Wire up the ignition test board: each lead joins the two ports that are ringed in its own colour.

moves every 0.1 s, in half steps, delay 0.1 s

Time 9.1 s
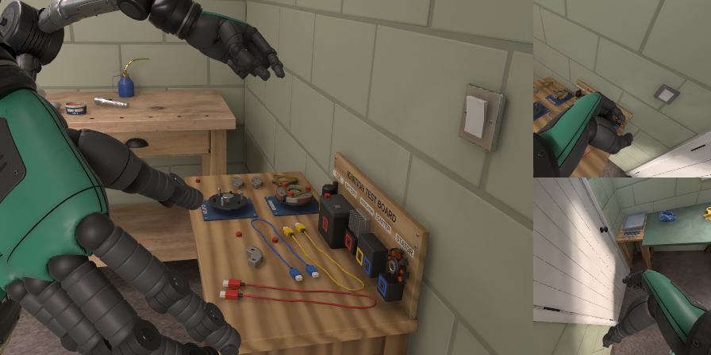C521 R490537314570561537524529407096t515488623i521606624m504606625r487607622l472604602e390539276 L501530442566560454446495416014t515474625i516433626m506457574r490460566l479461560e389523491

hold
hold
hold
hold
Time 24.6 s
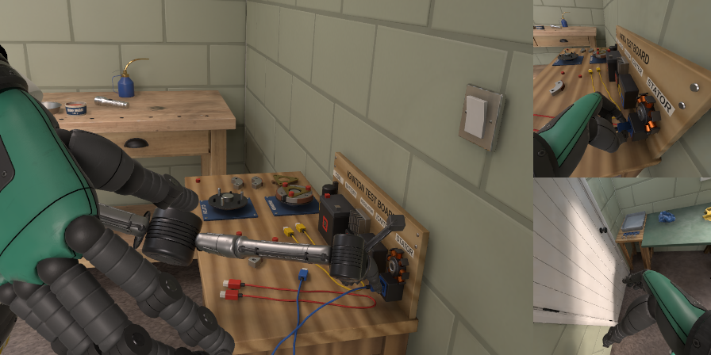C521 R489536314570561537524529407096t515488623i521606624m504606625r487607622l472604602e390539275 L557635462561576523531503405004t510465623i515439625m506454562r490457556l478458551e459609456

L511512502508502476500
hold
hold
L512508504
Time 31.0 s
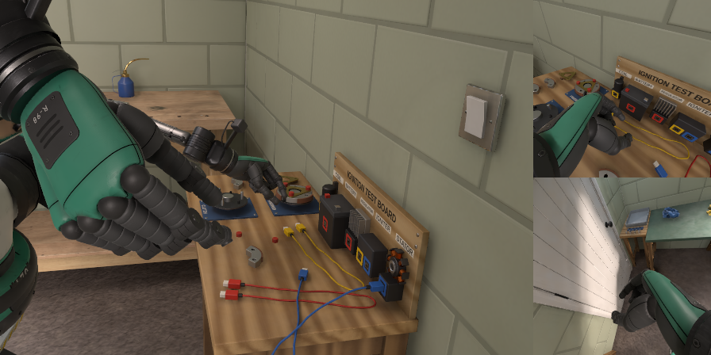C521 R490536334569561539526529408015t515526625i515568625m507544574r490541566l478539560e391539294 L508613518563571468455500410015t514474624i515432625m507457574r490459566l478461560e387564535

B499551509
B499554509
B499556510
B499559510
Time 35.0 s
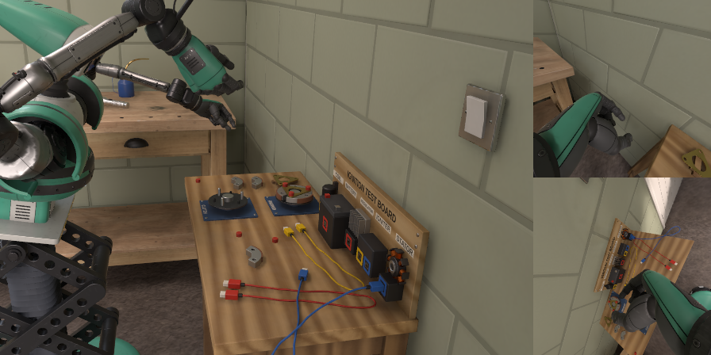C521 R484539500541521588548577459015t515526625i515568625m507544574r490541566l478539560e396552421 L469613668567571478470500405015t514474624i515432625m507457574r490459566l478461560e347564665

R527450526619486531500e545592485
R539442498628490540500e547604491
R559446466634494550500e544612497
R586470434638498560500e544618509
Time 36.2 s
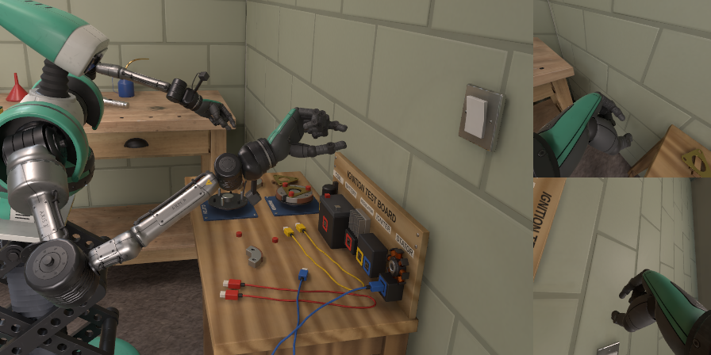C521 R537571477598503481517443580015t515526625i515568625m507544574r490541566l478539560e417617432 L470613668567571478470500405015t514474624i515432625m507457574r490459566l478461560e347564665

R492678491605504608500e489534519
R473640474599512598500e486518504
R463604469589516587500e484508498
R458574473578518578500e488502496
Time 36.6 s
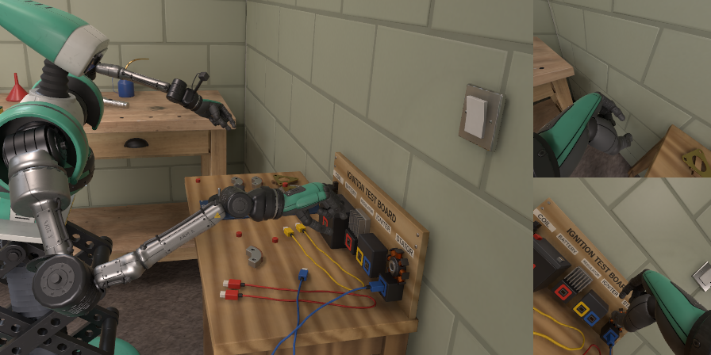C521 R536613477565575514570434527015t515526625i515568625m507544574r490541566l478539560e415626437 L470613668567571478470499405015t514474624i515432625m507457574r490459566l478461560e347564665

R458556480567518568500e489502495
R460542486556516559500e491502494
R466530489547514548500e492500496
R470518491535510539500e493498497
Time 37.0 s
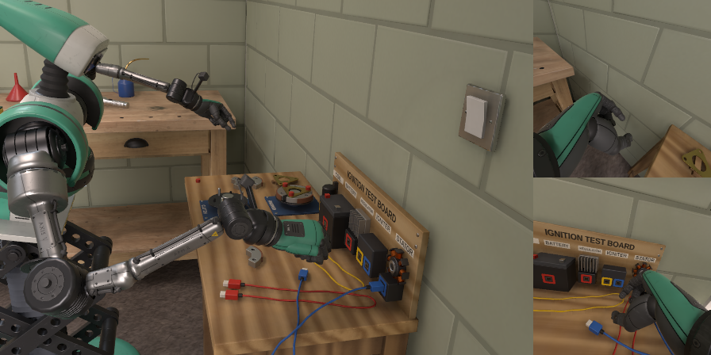C521 R526627475527581551596474491015t515526625i515568625m507544574r490541566l478539560e412627436 L469613668567571478470499405015t514474624i515432625m507457574r490459566l478461560e347564665

R477512494526508528500e496498498
R484506498517506518500
R493504500508502509500
hold
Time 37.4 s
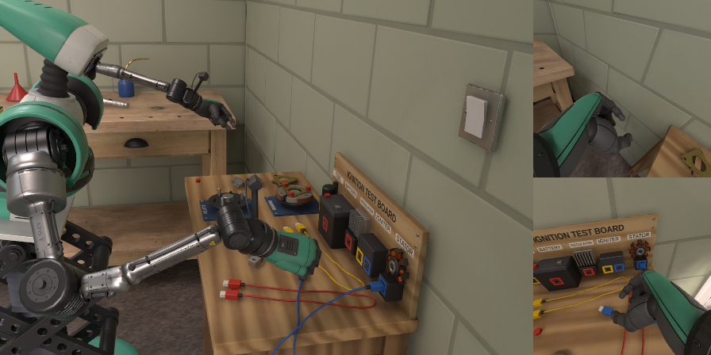C521 R520630474514573567598498481015t515526625i515568625m507544574r490541566l478539560e410627436 L469613668567571478470500405015t514474624i515432625m507457574r490459566l478461560e347564665

hold
hold
R503506508
R507516517500502500500
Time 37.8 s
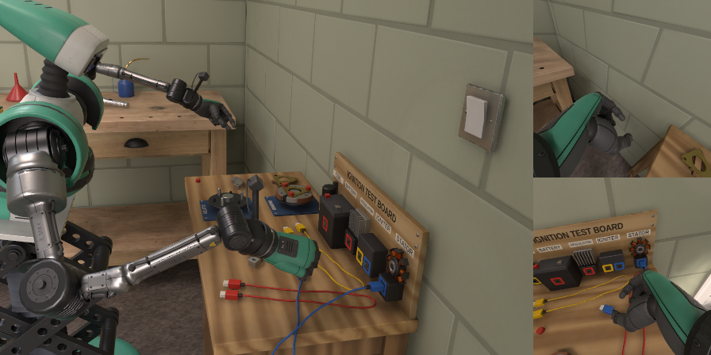C521 R520630474513573567598500481015t515526625i515568625m507544574r490541566l478539560e411627436 L470613668567571478470500405015t514474624i515432625m507457574r490459566l478461560e347564665

R509526525
R508532526498502501500
R508534523
R507536522500502500500
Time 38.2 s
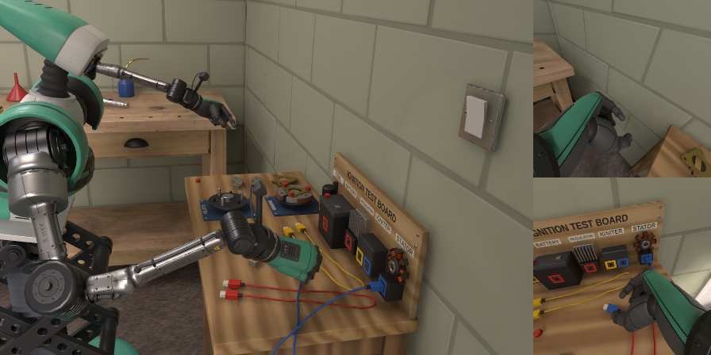C521 R522636479513573567598500480015t515526625i515568625m507544574r490541566l478539560e411628438 L470613668567571478470500405015t514474624i515432625m507457574r490459566l478461560e347564665

R506534516499504498500
R503528512
R501520509
R501514504t500504500i500498500
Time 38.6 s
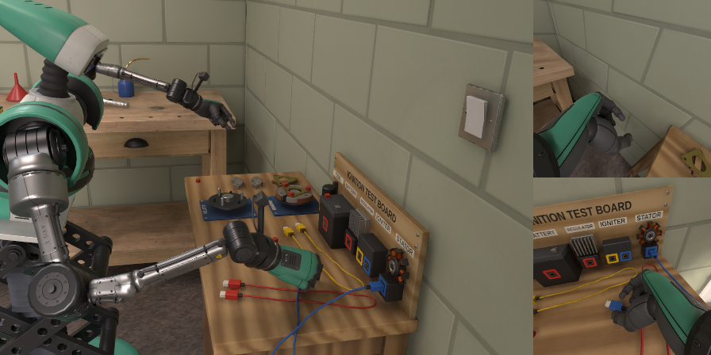C521 R523643482515573566598500478015t515526625i515568625m507544574r490541566l478539560e411631440 L470613668567571478470500405015t514474624i515432625m507457574r490459566l478461560e347564665

R500508500t500507500i500496500
R500504500i500496500
Rt500505500i500495500
Rt500505500i501495500
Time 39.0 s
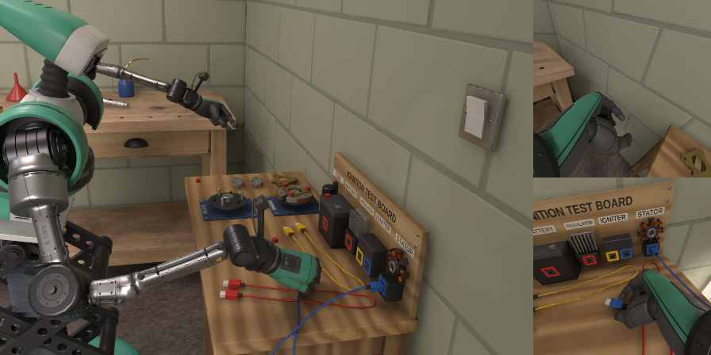C521 R523644483515573566598499478007t515532625i515564625m507544574r490541566l478539560e411632441 L470613668567571478470500405015t514474624i515432625m507457574r490459566l478461560e347564665

Rt499503500i500497500
Rt500509497i501492497m500500499r500500499l501501499
Rt502519493i503482493m500500497r500500497l501501497
Rt503528487i505473488
R500496500t503528487i505473488m500500497r500500497l501500497
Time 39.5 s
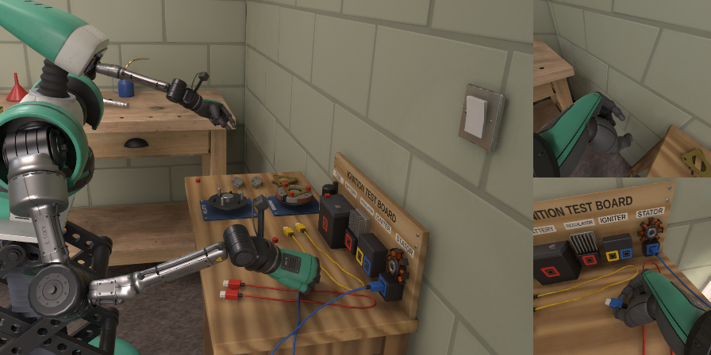C521 R523644483515573566598499478004t515534624i515562625m507544573r490541565l479539559e411632441 L470613668567571478470500405015t514474624i515432625m507457574r490459566l478461560e347564665

R500484500t502521492i503479492m500500497r500500497l501500498
R499472498500504500500t501512496i501487496m500500497l500500498
R499466498500516500500m500500497r500500497l500500498
R499464498501530502500m500500497l500500498
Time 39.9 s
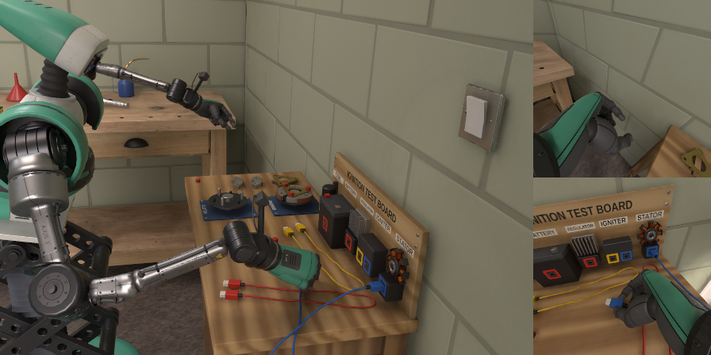C521 R523642483516573566597499477003t515535624i515562625m507544569r490541561l479540555e411631441 L470613668567571478470500405015t514474624i515432625m507457574r490459566l478461560e347564665

R507460496501542502500m500500497r500501497l500501498
R515458490500548500500t502514496i503485495m500500497l500501498
R528466484500552500500t502517494i503482493m500500497r500501498l500501498
R538480482500554500500t502520493i503479492m500500497r500501498
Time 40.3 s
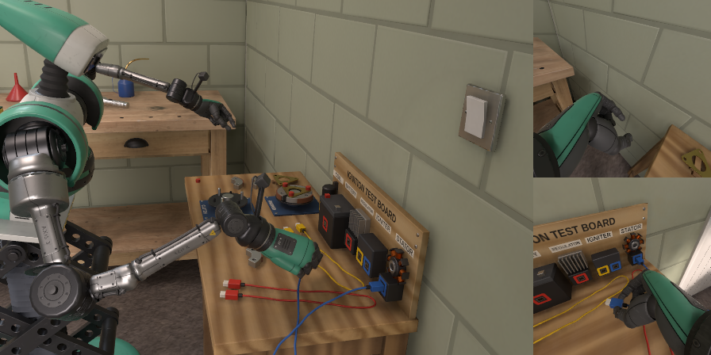C521 R525633481533573560587500451004t515534624i515562625m507544566r490541558l479540553e412632442 L469613668567571478470500405015t514474624i515432625m507457574r490459566l478461560e347564665

R548494485502554499500t503523491i504477491m500501498l500501499
R549506491502552499500t503526489i505475489r499501499l500501499
R545512496500552500500t504528488i505472488r499501499
R540514502499554498500
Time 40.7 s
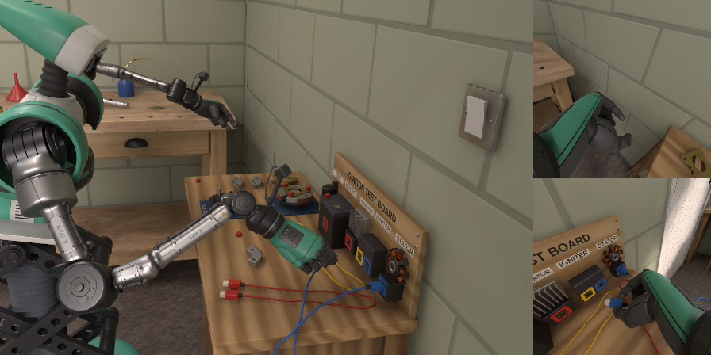C521 R535631477554572543562501422004t515535624i517561625m507545563r490542557l478541551e420635452 L470613668567571478470500405015t514474624i515432625m507457574r490459566l478461560e347564665

R536514507499552498500
R528512510500548500500e544492559
R521510510500540500500
R514506507500530500500t504525489i504476489
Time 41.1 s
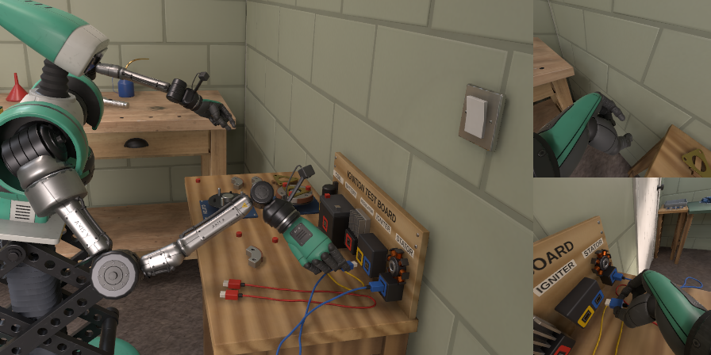C521 R543634477566572521530501404004t515535624i516561625m507545563r490543556l478542551e430635465 L470613668567571478470500405015t514474624i515432625m507457574r490459566l478461560e347564665

R507504503500516500500t503517494i502483494m500500499r500501499
Rt503512496i502488496
R500500500t502512496
hold
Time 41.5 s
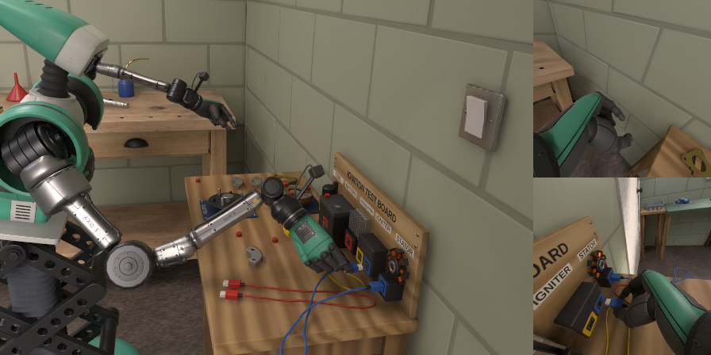C521 R545635478569572511516501401004t516534624i515562625m507545562r490543556l478542551e433633470 L470613668567571478470499405015t514474624i515432625m507457574r490459566l478461560e347564665

R501500502497500499500m500500501
R504502507492500498500
R509500513489502498500
R511500512492502498500
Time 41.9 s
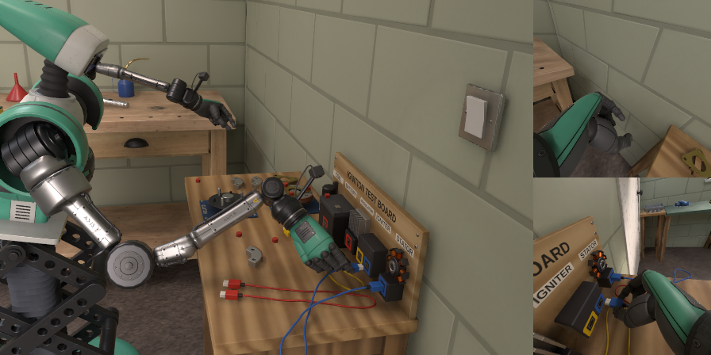C521 R546635478569572510516498401004t516534624i516562625m507545563r490543555l478542551e434633471 L470613668567571478470500405015t514474624i515432625m507457574r490459566l478461560e347564665

R510500508
R509500503
R508498502
R506498501
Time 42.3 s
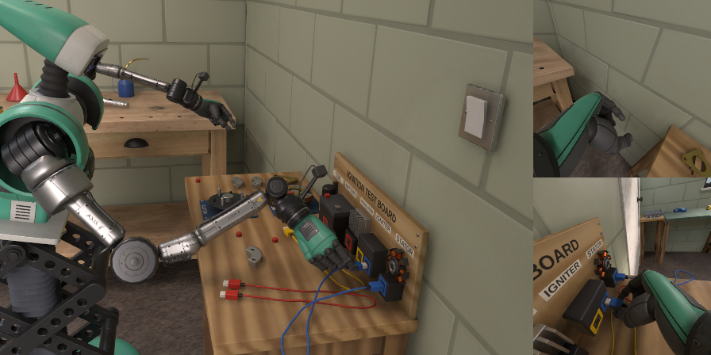C521 R548635480569572506515494401004t516534624i516562625m507545563r490543555l478542551e435632473 L470613668567571478470500405015t514474624i515432625m507457574r490459566l478461560e347564665

R506500501
hold
Rt502515495i502483494
Rt503518494i503480493
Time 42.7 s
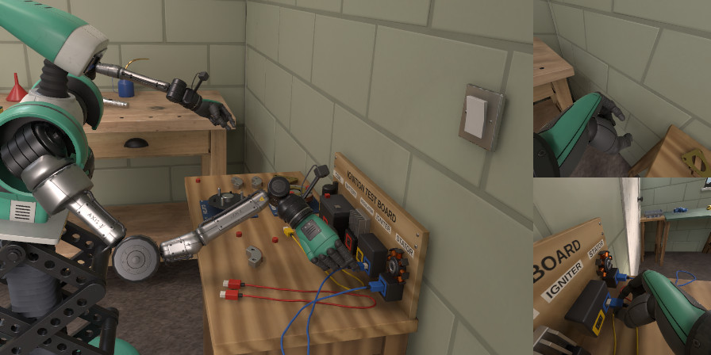C521 R549635480569572506515494401004t515534624i516562625m507545563r490543555l478542551e436632473 L469613668567571478470500405015t514474624i515432625m507457574r490459566l478461560e347564665

Rt503521492i504478491
Rt504525490i505474489
R502502503501502494500t504528488i505472487
R505506504502506492500
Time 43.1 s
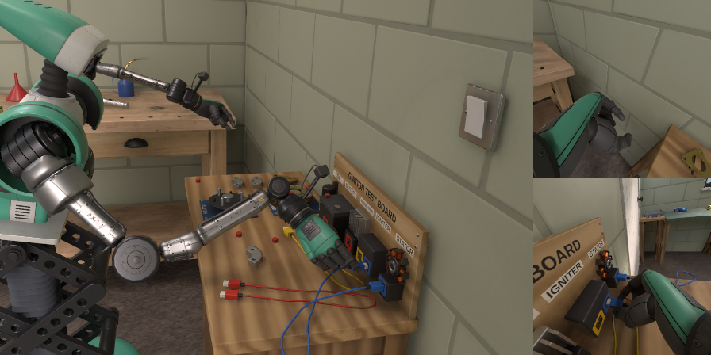C521 R549635480569572506515494401004t515535624i516562625m507545563r490543555l478542551e436632473 L469613668567571478470500405015t514474624i515432625m507457574r490459566l478461560e347564665

R508504504501508497500
R511498505498508508500
R512494507497508517500
R513494506498506518500
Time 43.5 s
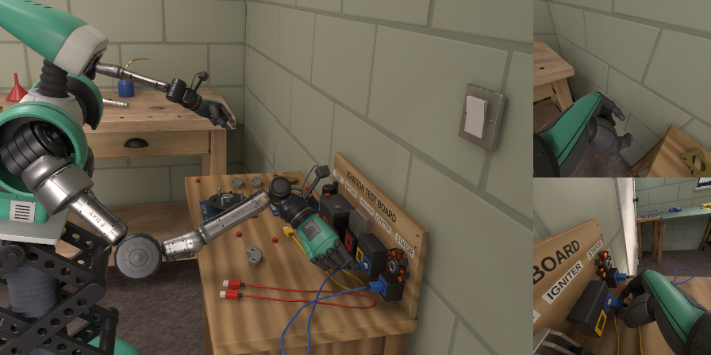C521 R550635480570571503510494401003t515535624i515562625m507545563r490543555l478542551e437631476 L469613667567571478470500405015t514474624i515432625m507457574r490459566l478461560e347564665

R511500505499504506500
R508506504502502489500
R507514503503500472500
R507518503504500466500t506526489
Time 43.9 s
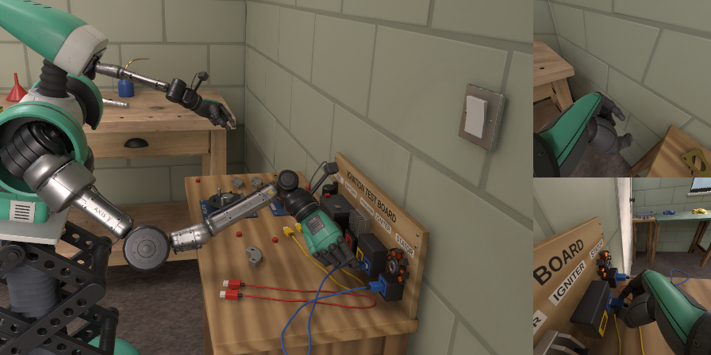C521 R550635481567574500506494400003t514536624i515562625m507545563r490543555l478542551e440629478 L469613668567571478470500405015t514474624i515432625m507457574r490459566l478461560e347564665

R509508503502500492500
R514496503498500526500e532466512
R519488504495498544500
R521486503496498541500
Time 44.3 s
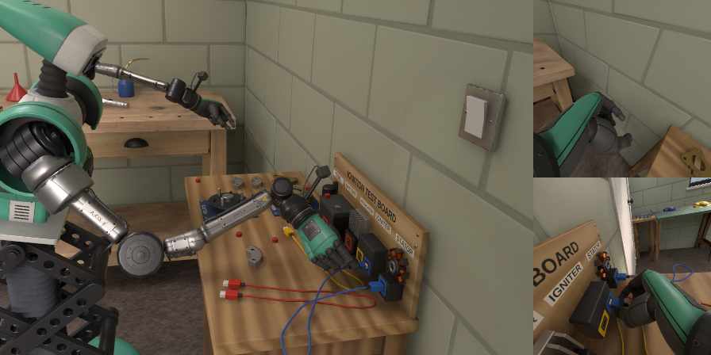C521 R550635481571571500506494400003t514536623i515562625m507545563r490543555l478542551e439630478 L469613667568570478470500405015t514474624i515432625m507457574r490459566l478461560e347564665

R512498504499500510500
R505510504502500474500
R504518502505498453500
R504522502503498455500
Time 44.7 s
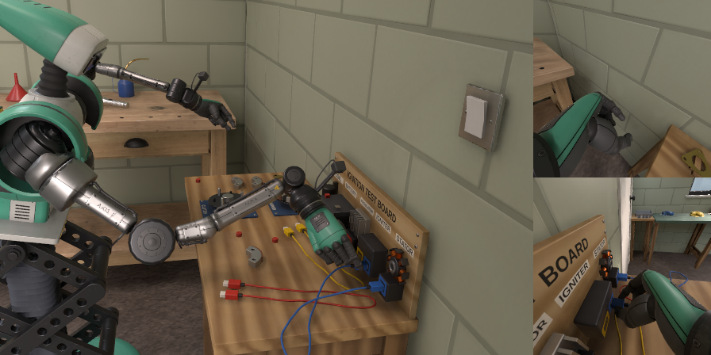C521 R551635481565576499506494400003t514536623i515563625m507545563r490543555l478542551e442626479 L469613668567571478470500405015t514474624i515432625m507457574r490459566l478461560e347564665

R509508503499498488500
R515496504497500528500
R521488506496500548500
R521488506497500545500t508525490
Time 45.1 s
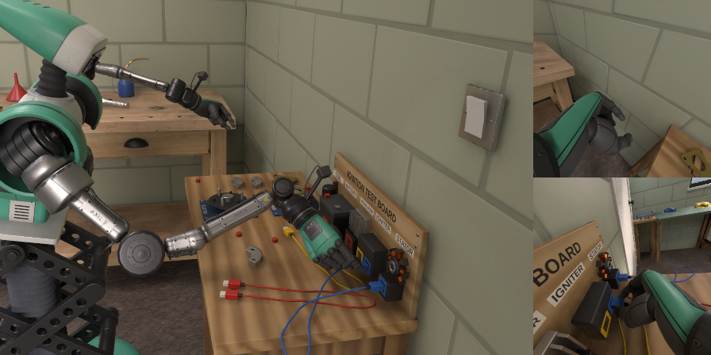C521 R551635481571570500506494400003t514536623i515563625m507545563r490543555l478542551e439629478 L469613667568570478470500405015t514474624i515432625m507457574r490459566l478461560e347564665

R513496506499498510500
R508508504503498472500t506526489e477530479
R505514504505498456500e461546471
R507516503503498462500
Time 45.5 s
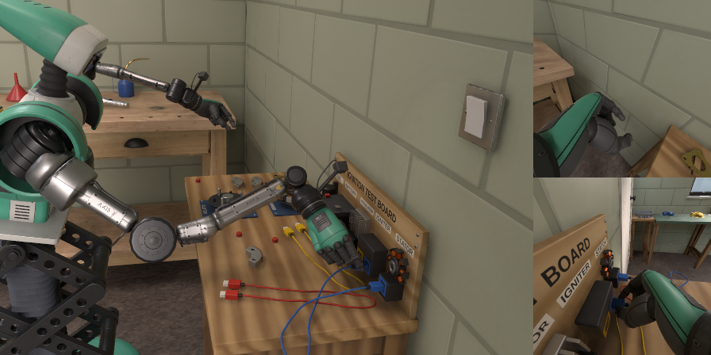C521 R552635481564577499506494400002t512537623i515563625m507545563r490543555l478542551e442626480 L469613667567571478470500405015t514474624i515432625m507457574r490459566l478461560e347564665

R509514506503498476500
R511512505
hold
hold
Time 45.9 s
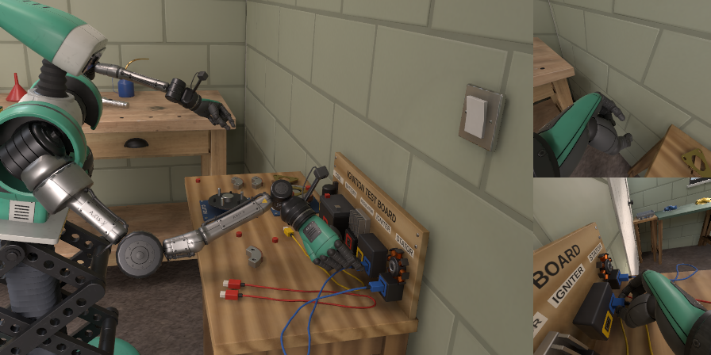C521 R552635481577564501505495400002t512538623i515564625m507545563r490543555l478542551e437631477 L469613667568570478470500405015t514474624i515432625m507457574r490459566l478461560e347564665

R507504503
R500500500500500500500t504518493i504477491
Rt501506498i501492498
R501500502t499500500i500501500
Rt500499500i500501500
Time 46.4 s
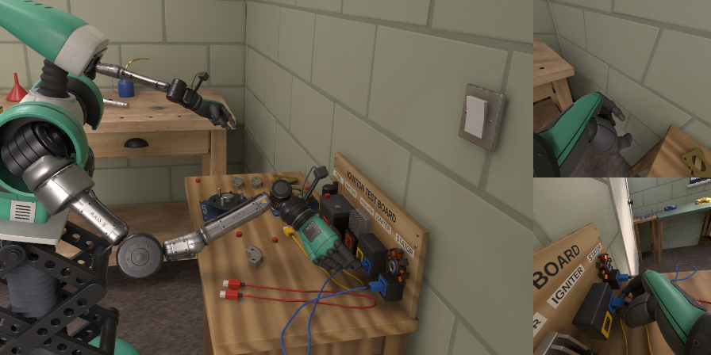C521 R551635481577564501505495400002t512537623i515564626m507545563r490543555l478542551e437632476 L470613668567571478470499405015t514474624i515432625m507457574r490459566l478461560e347564665

Rt500498500i500501500
Rt500497500i500501500
Rt501493500i500503499m500499502r500499501l500499501
Rt502492501m500499505r500497503
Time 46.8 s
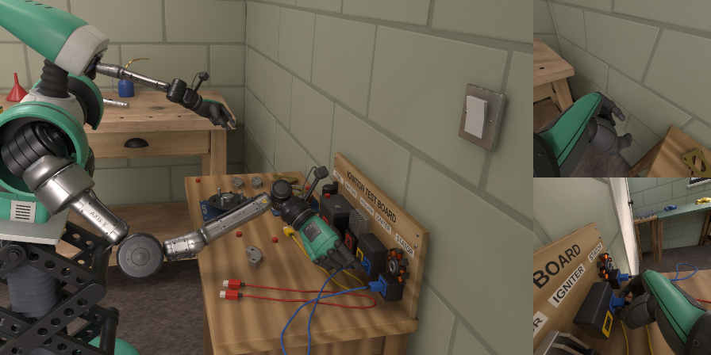C521 R552635481577564501505495400007t512535623i515568626m507545563r490543555l478542551e437632476 L470613668567571478470500405015t514474624i515432625m507457574r490459566l478461560e347564665

Rm500498507r500499505l501498505
Rt502496501i500499500m499499507r500497505l501499504
Rm499500506r500499507l501499506
R499498498m500500502
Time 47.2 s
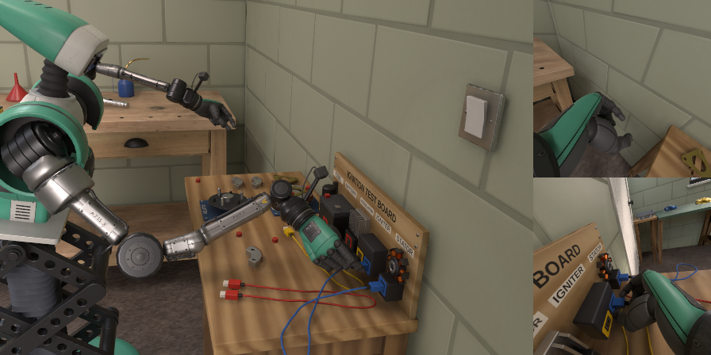C521 R552635481577564501505495400014t514527624i515570625m506543571r490540561l478540555e437632476 L470613668567571478470500405015t514474624i515432625m507457574r490459566l478461560e347564665

R496494498t501499500m500500502l500499504
R485478496m500501502r500500502l500500502
R475464495500496500500i500499500r500500501
R471460503499482503500
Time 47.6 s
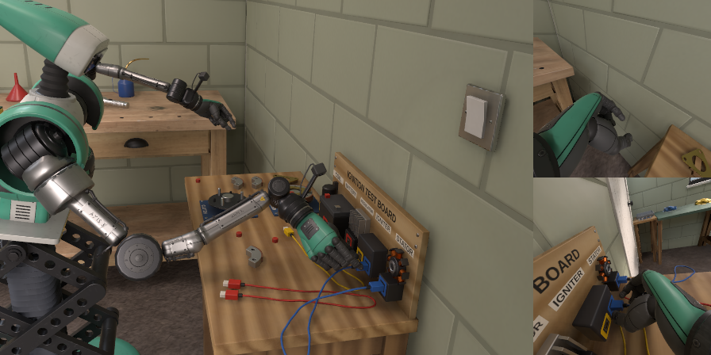C521 R550632481577563501506495400015t515526624i515569625m506543573r490540566l478539559e436632476 L470613668567571478470499405015t514474624i515432625m507457574r490459566l478461560e347564665

R466464513500464507500
R463470527499448510500e471510445
R464478540498440511500e471504442
R467484548498436511500
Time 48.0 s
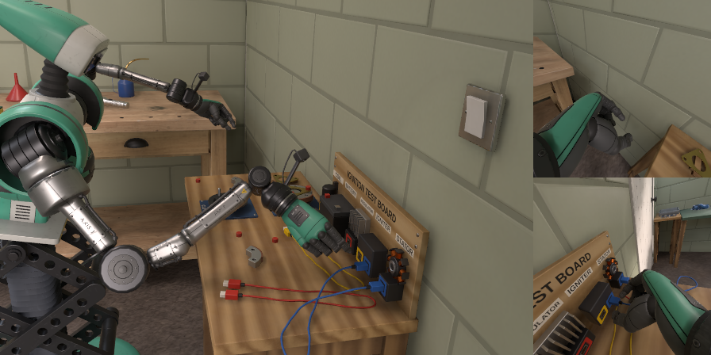C521 R542625486570568522534495406015t515526624i515568625m506544574r490540566l478539560e431634468 L470613668567571478470499405015t514474624i515432625m507457574r490459566l478461560e347564665

R468490553497436509500
R469496554495434511500
R472500555492434510500
R474502555493434507500
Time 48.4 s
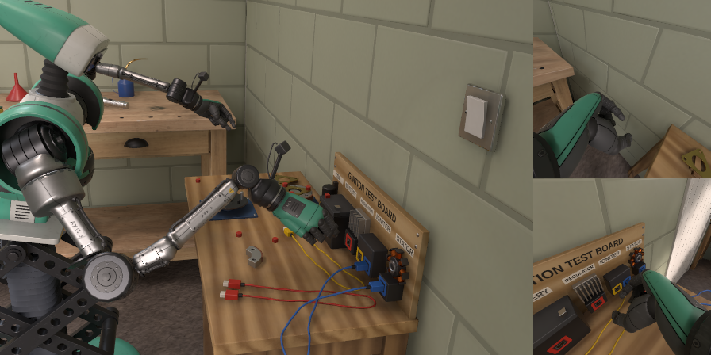C521 R535624498548574548573496432015t515526624i515568625m506544574r490540566l478539560e427634458 L470613668567571478470499405015t514474624i515432625m507457574r490459566l478461560e347564665

R475506557493436507500
R477508559491436508500
R478512560490436507500
R478518558491434504500
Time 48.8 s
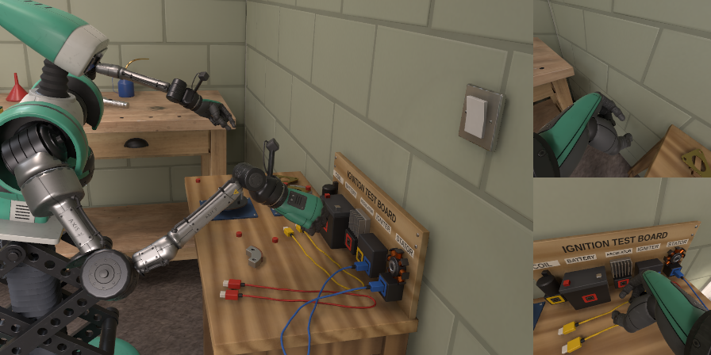C521 R528626511518579558596498473015t515526624i515568625m506544574r490540566l478539560e428630454 L470613668567571478470500405015t514474624i515432625m507457574r490459566l478461560e347564665

R480524557489436502500
R486526548491438501500
R490528540491442501500
R493526526493452500500
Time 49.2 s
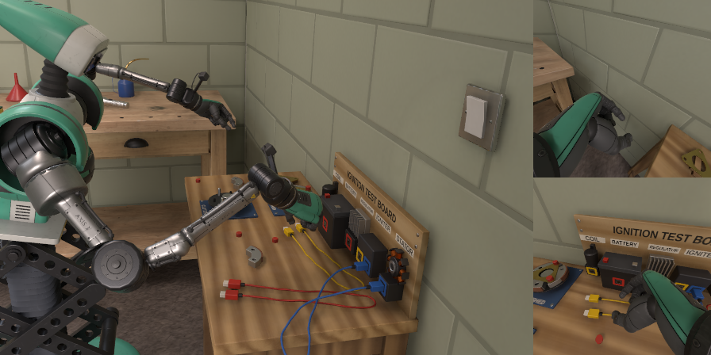C521 R523631522491584554598499519015t515526624i515568625m506544574r490540566l478539560e433627456 L470613668567571478470500405015t514474624i515432625m507457574r490459566l478461560e347564665

R496520515494464499500
R497510507497480499500
hold
hold
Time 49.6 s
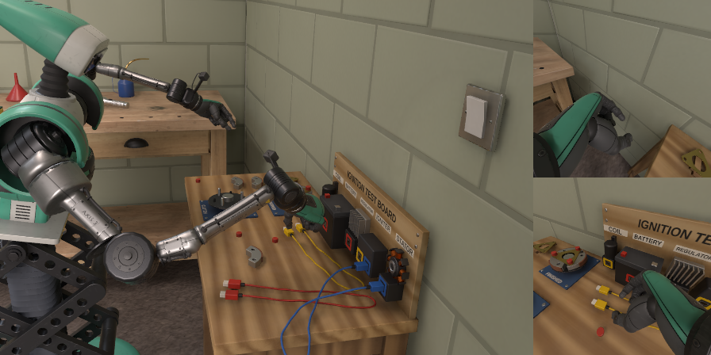C521 R522634524479586548592500540015t515526624i515568625m506544574r490540566l478539560e437624460 L470613668567571478470499405015t514474624i515432625m507457574r490459566l478461560e347564665

R502500499
hold
R497504507
R492510520499502498500
R488518529499504498500
R486524536
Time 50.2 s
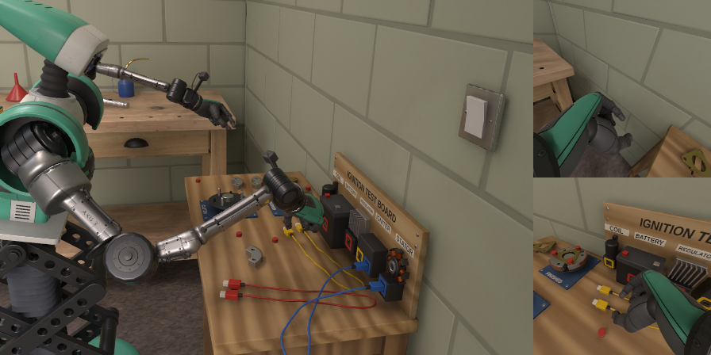C521 R522636526480586547592500539015t515526624i515568625m506544574r490540566l478539560e437625460 L470613668567571478470500405015t514474624i515432625m507457574r490459566l478461560e347564665

R486530533500502500500
R489530527500504500500
R494524516
R496520508500502500500
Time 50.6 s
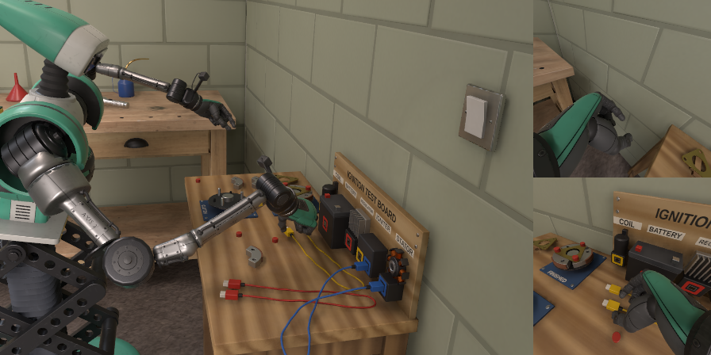C521 R519641533482586548593499537015t515526624i515568625m506544574r490540566l478539560e435628462 L470613668567571478470499405015t514474624i515432625m507457574r490459566l478461560e347564665

R498512504t500504500i500496500
R499506503
R500502500i500495500
Rt500503500i500495500
